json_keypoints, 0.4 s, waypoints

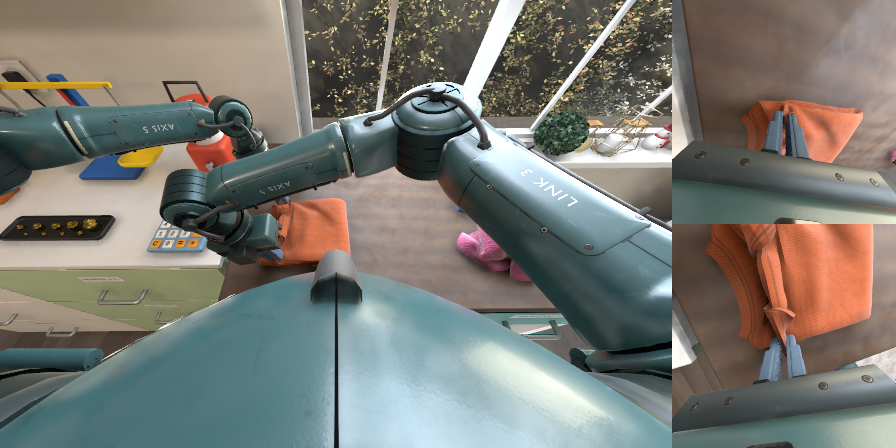R 319 129 823, 13 -25 -96, 1 -97 26, 9. L 474 135 823, -7 -26 -96, 2 -97 26, 7. Base. Head 0 54. Camera 102 0 1237, 58 0 -81, 0 -100 0
{"right": {"points": [303.6, 159.9, 938.5, 318.7, 143.3, 819.8, 319.1, 115.6, 827.2]}, "left": {"points": [483.3, 165.8, 938.7, 474.7, 121.9, 826.6, 474.1, 147.6, 819.8]}, "base": [0.0, 0.0, 0.000], "head": [0.001, 0.950]}

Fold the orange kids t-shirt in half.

{"right": {"points": [304.7, 157.5, 937.6, 318.9, 146.0, 818.1, 319.3, 118.7, 824.1]}, "left": {"points": [483.3, 182.3, 931.7, 474.7, 126.7, 824.8, 474.1, 152.6, 815.0]}, "base": [0.0, -0.1, 0.000]}
